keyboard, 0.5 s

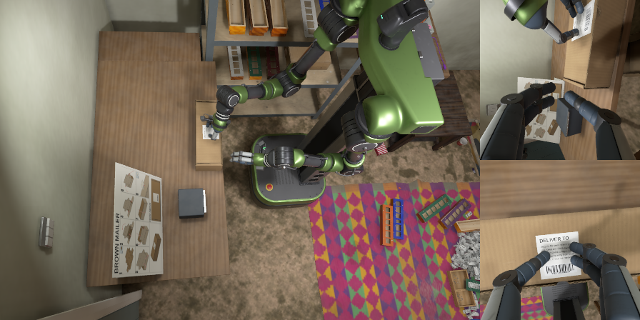R 57 1459 630, -27 96 5, -4 -7 100, 30, tips 0 -24 146, 12 23 146, -12 23 147. L 161 1393 474, -92 37 14, 37 93 1, 14, tips 0 16 145, 12 -15 146, -12 -15 146. Base. Camera 2367, 13 94 32, 99 -13 0

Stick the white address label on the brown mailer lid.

R> a17 r13 s1 thumb 0 -1 0
